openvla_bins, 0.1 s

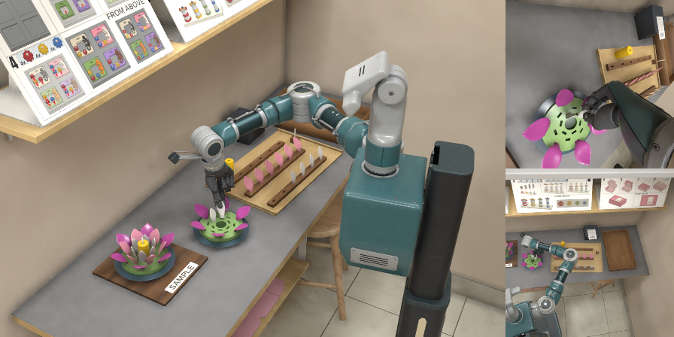R -96 101 1742, 19 97 17, 3 -18 98, 0, tips 15 41 124, 23 53 125, 6 52 125, -10 43 56, -22 42 51. Base. Camera 1125, 0 -83 -56

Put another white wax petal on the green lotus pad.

128 129 129 128 129 130 0 128 128 128 128 128 128 128 128 128 128 128 128 128 128 128 128 128 128
